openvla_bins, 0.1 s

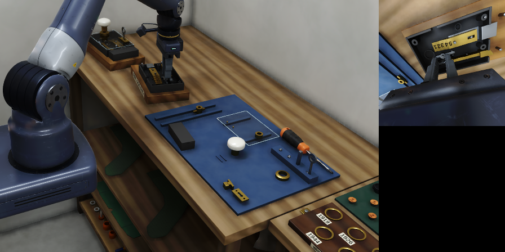R -73 -173 1555, -7 85 53, -31 -52 79, 19. Base. Camera 755, 7 -84 -53

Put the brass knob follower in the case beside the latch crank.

136 132 119 126 147 140 69 128 128 128
